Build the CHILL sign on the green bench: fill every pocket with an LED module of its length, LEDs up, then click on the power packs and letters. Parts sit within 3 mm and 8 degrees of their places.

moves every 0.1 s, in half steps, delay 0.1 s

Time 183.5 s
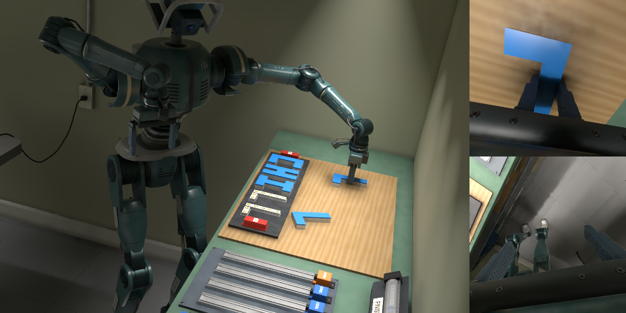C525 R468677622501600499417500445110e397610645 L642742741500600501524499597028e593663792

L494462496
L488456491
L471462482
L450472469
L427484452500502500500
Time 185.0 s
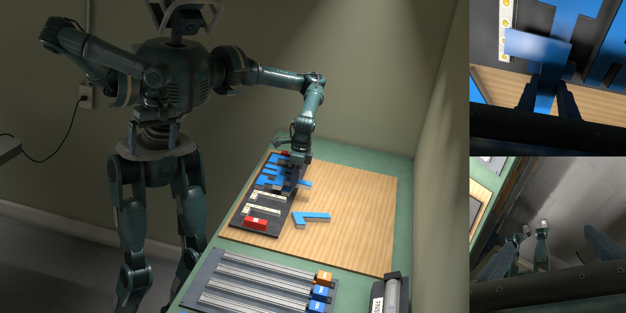C525 R468677622501600499417500445110e397610645 L577732699500600500527500596028e597666771

L415508445500502500500e497516414
L438514460e496512438
L459516474498500500500e494512460
L479512487
hold
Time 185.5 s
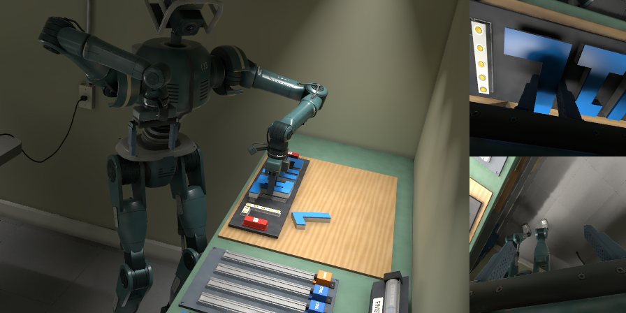C525 R468677622501600499417500445110e397610645 L562735689500600500527500596028e596669755

hold
hold
L502500502500500502500
hold
L502502500500500502500
L500506500
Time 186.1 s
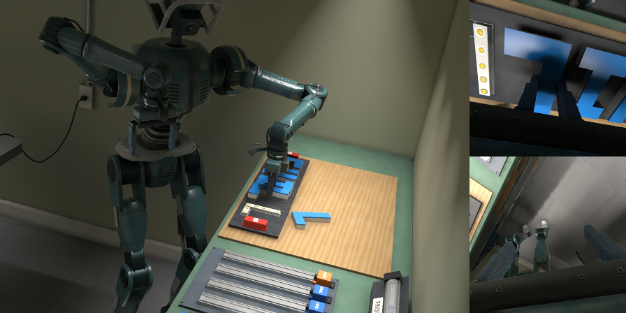C525 R468677622501600499417500445110e397610645 L562735689499600500527500596028e596669756

L500516500
L500524502
L500520500
L500512500
L500508500
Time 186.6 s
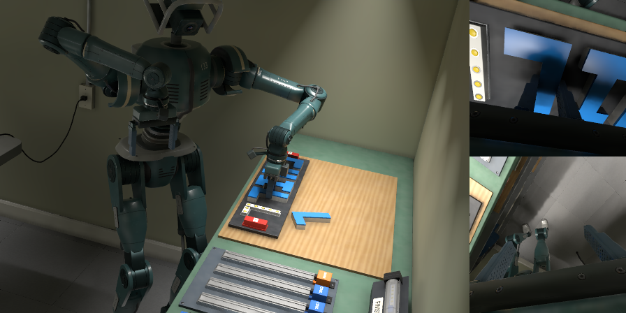C525 R468677622501600499417500445110e397610645 L562739689499600500527501596028e596671756

hold
hold
L500516502504500500500
L502524502506500498500
L502528502
L502532502504500498500
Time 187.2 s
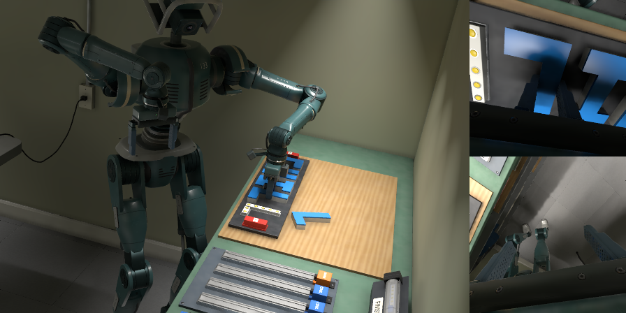C525 R467677623501600499417500445110e397610645 L562739689499600501527500596028e596671755

hold
hold
L502522502502500500500
L502512502500500500500
L500504502
L500498500498500500500
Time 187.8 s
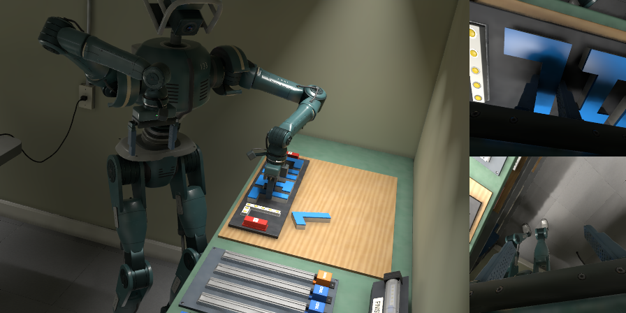C525 R468677622501600499417500445110e397610645 L562739689499600501527500596028e596671755

L500496500
hold
hold
L500500500500500500500
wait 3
L500500502500500500511
hold
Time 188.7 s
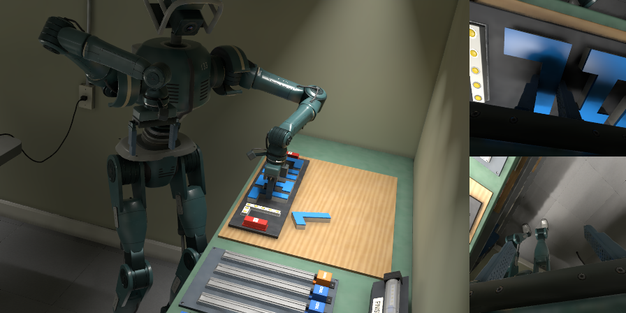C525 R468677622501600499417500445110e397610645 L562739689499600501527500596031e596671755

hold
hold
L500492498
L500470498498500500500
L506460496498498500500
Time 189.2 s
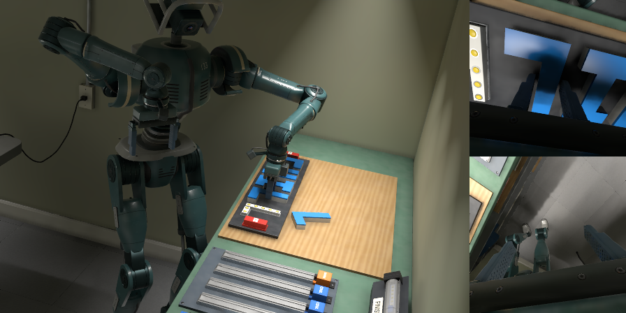C525 R468677622501600499417500445110e397610645 L562736689499600500527500596039e596670756

L519476487500494500500
L536494474500488500500
L557500457500480500500
L573500444500474500500
L586500437500472498500
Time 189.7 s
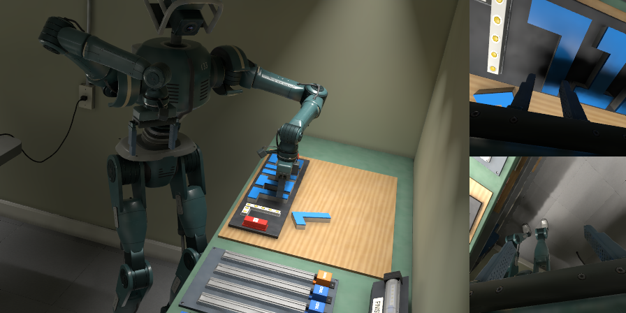C525 R468677622501600499417500445110e397610645 L574733681499600500513500599039e596669752

L588502435500470498500
L582508439500472498500
L567512450500476498500
L548518465498482498500
L529518480498490498500
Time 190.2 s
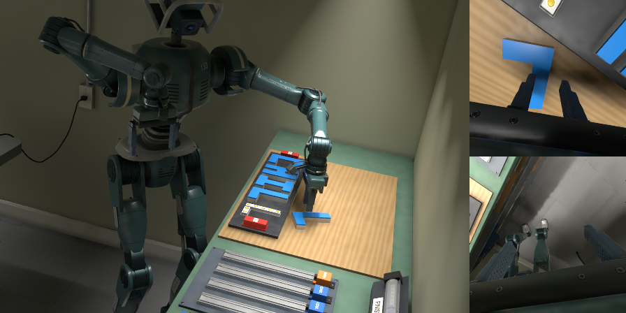C525 R468677622501600499417500445110e397610645 L593735666499600500490500599039e593670741

L513512491
hold
L500500500
hold
L500504500
L500512500
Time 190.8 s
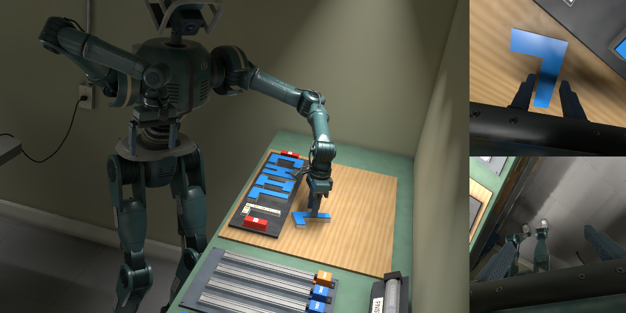C525 R468677622501600499417500445110e397610645 L595737665500600500488500599039e592671740

L500520500
L500522500
L500520500
L500516500
L500510500
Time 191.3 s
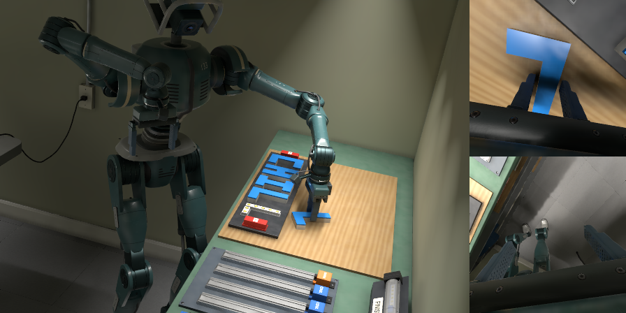C525 R468677622501600499417500445110e397610645 L595742665500600500488500599039e591673739

hold
hold
L500500500500498500479
hold
hold
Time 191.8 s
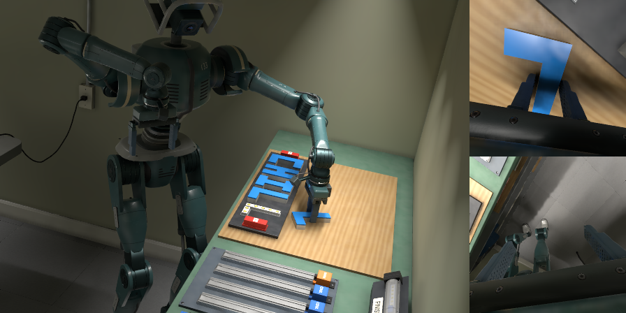C525 R468677622501600499417500445110e397610645 L595743665500600500487500599031e591673739

hold
L500494500
L500482500
L498470500
L494460500500502500500
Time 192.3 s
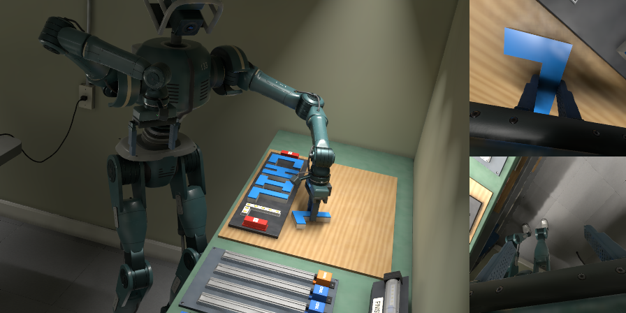C525 R468677622501600499417500445110e397610645 L595740665500600500487500599028e592672740

L484458499500506500500
L466464498500510500500
L446476499500514500500
L426488500500522500500
L410496501502526502500
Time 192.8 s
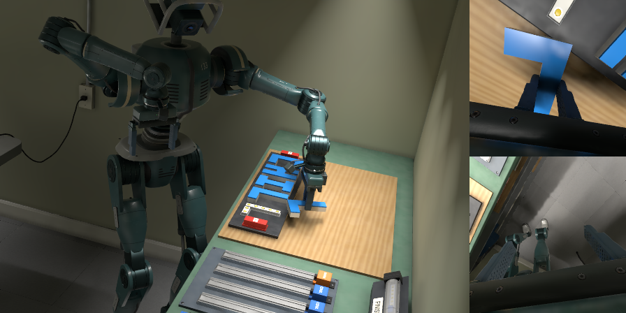C525 R468677622501600499417500445110e397610645 L586731665500600500497500600028e593669740

L400500500502528502500
L402502498500528500500
L412506499500526500500e489502475
L426510500500522502500e489500475
L448514499500514502500e489506479
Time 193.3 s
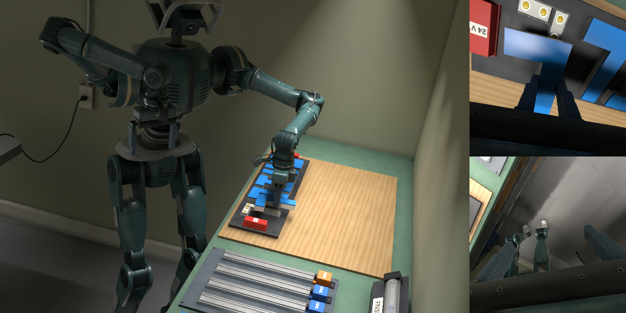C525 R468677622501600499417500445110e397610645 L560732665500600500522500598028e590670733

L468516500500508500500
L486510501500504500500
hold
hold
hold
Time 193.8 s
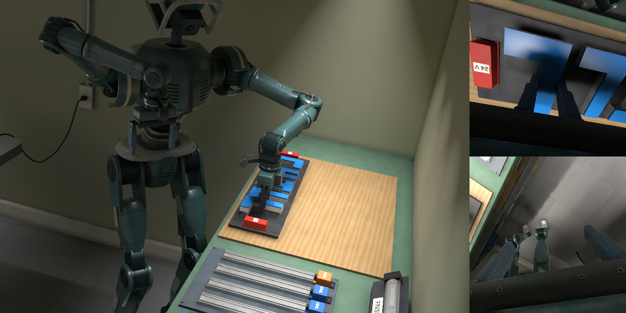C525 R468677622501600499417500445110e397610645 L554734665500600500527500596028e589671732

L500502500498500500500
L500504500
L500508502
L502516502
L502524500
L500522500
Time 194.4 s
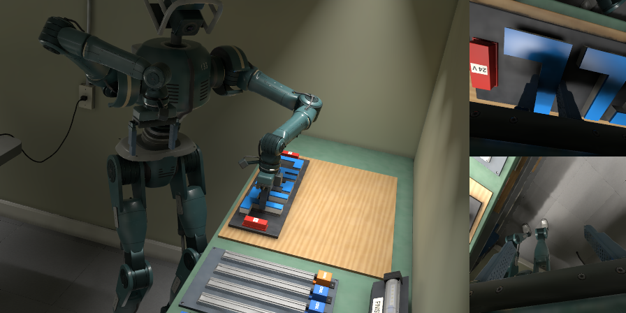C525 R468677622501600499417500445110e397610645 L555737665500600499527501596028e589673732

L498514500
L500508500
hold
hold
L500516502504500500500
L502524502506500498500
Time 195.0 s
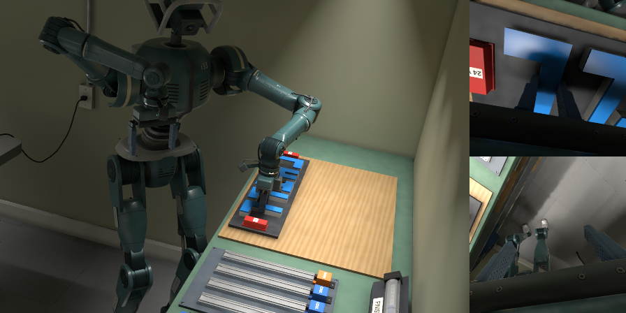C525 R468677623501600499417500445110e397610645 L554739665500600499527501596028e588673732

L502528502
L502532502
hold
hold
L502522502
L502512502500498500500
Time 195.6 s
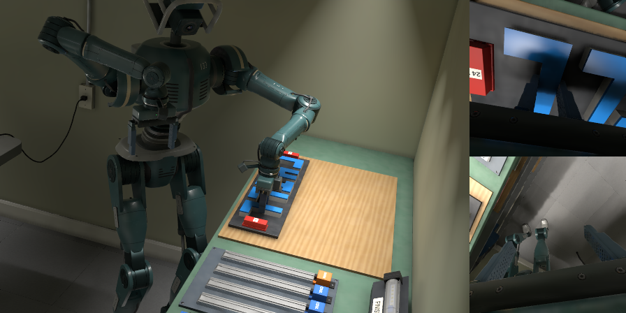C525 R467677623501600499417500445110e397610645 L554739665500600500528500596028e588674731

L500504500
L500498500
L500496500498500502500
hold
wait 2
L500500500500500500500
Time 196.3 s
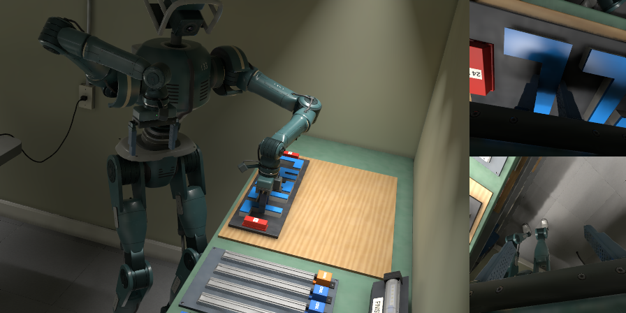C525 R468677622501600499417500445110e397610645 L554739665500600500528500596028e588674732

hold
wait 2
L500500502500500500511
hold
L500500500
hold
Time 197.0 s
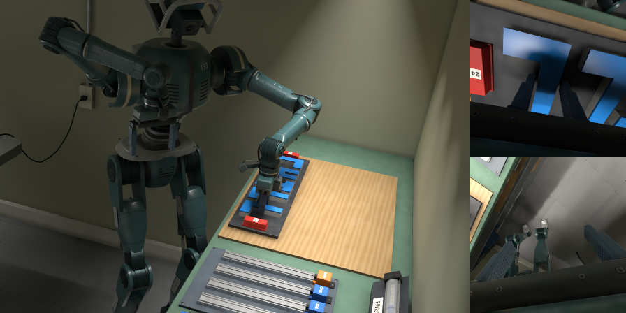C525 R468677622501600499417500445110e397610645 L554739665500600500528500596039e588674732

L500490500
L500468500
L498444500498498500540
L494430502498498500540
L486420507500500502540
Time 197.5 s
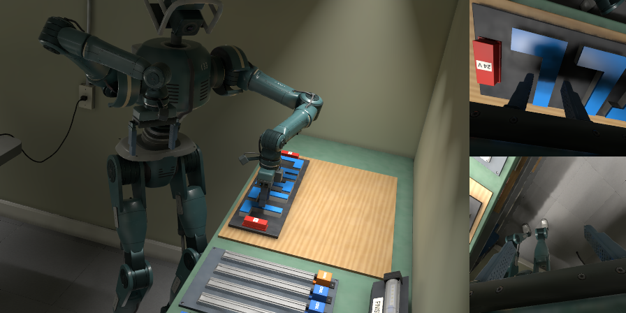C525 R468677622501600499417500445110e397610645 L554728665500600499527501596054e590669732

L475416517502500500540
L467418522500500500540
L461426524500500500538
L461438524
L467456520
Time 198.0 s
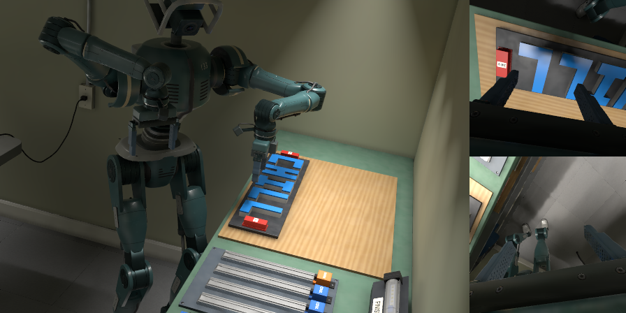C525 R468677622501600499417500445110e397610645 L545707671500600499527501596099e590660732

L477472517
L485486509
L494496504
hold
L500500500
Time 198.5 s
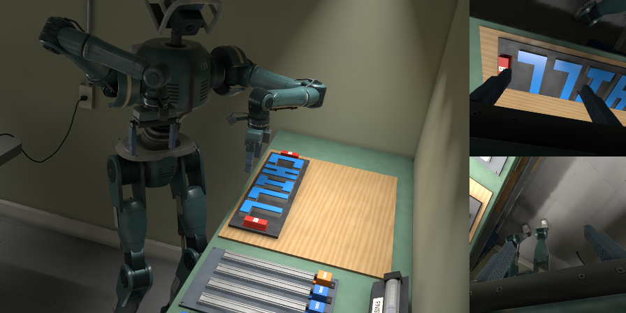C525 R468677622501600499417500445110e397610645 L541704673500600499527501596110e590658731

hold
hold
hold
hold
hold
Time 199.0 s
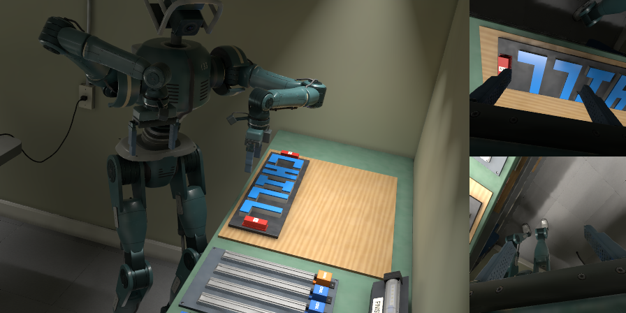C525 R468677622501600499417500445110e397610645 L541703673500600499527501596110e590658731

hold
hold
hold
hold
hold
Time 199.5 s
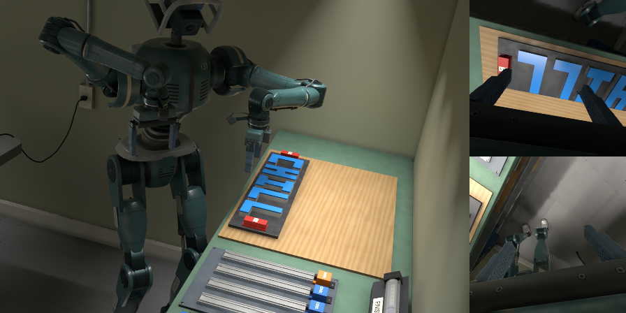C525 R468677622501600499417500445110e397610645 L541703673500600499527501596110e590658731

done
